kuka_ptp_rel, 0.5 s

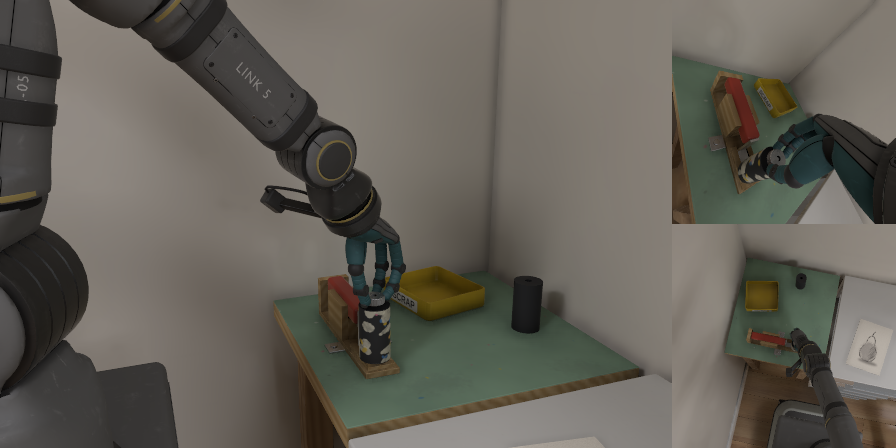R joints 21 4 44 130 10 11 -17, 421 175 98, -1 -1 -100, 87 49 -1, 18, tips 13 24 104, 21 54 105, 5 55 105. Torso joints 571. Base. Camera 166 -474 388, 30 91 -28, 95 -31 -2

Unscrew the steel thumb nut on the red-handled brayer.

PTP_REL {A1 15.26, A2 19.22, A3 12.79, A4 -11.69, A5 -3.82, A6 19.55, A7 -38.59}
GRIP(2.9)
